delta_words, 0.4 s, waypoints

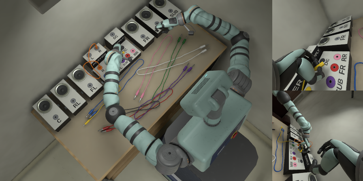R 119 1190 751, -50 86 -6, -86 -50 -11, 12, tips 14 22 91, 14 57 91, 5 36 62. L -87 1330 703, 18 97 14, 17 11 -98, 2, tips 16 -28 90, 16 -46 91, 6 -38 53. Base. Camera 1421, 0 94 34, 100 0 0

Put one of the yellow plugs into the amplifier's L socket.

R right 0 tipaway 0 open 1t500500500i499501500m500500499 L right 6 up 20 near 23 tipnear 3 cw 4 tipleft 16 close 2t503480487i505518486m500501501 B500500500
